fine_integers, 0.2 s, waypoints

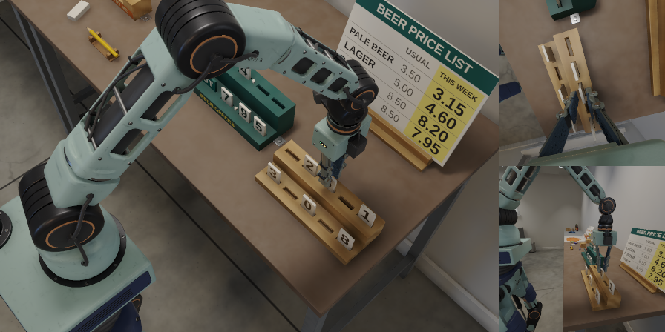R 513 -151 106, 0 0 -100, 100 -1 0, 20. Base. Camera -56 -502 1145, 37 39 -84, 74 -67 1
51325,-15091,10591,22344,22069,-20,2000,0,0,0

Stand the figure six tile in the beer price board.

51354,-15051,10477,22246,22175,-22,2000,-36,9,-1
